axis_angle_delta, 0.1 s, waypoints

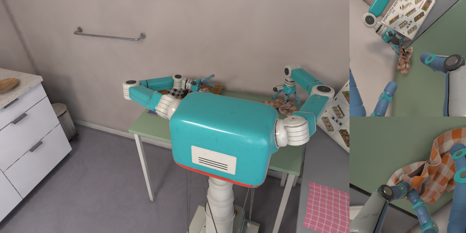R 601 -214 105, 2 0 -100, 99 -14 2, 0, tips 0 -5 124, 75 0 122, 0 7 122, -75 0 122. L 422 190 221, 16 -97 -17, -99 -15 -5, 50, tips 0 32 123, 96 0 108, 0 -32 123, -96 0 108. Base. Camera -833 -241 1095, 68 38 -62, 42 -90 -9

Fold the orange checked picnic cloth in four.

right position: -0.9 0.3 2.6; rotation: -0.09 0.85 -0.52 1.7; thumb: 0.0 3.3 -3.1; index: 0.0 0.0 0.0; middle: 0.0 -4.1 -4.4; ring: -0.1 0.0 0.0
left position: -0.1 0.0 0.0; rotation: 0.45 -0.84 0.31 0.4; gripper: 5.0; thumb: 0.0 0.0 0.0; index: 0.0 0.0 0.0; middle: 0.0 0.0 0.0; ring: 0.0 0.0 0.0
base: 0.1 0.0 0.0
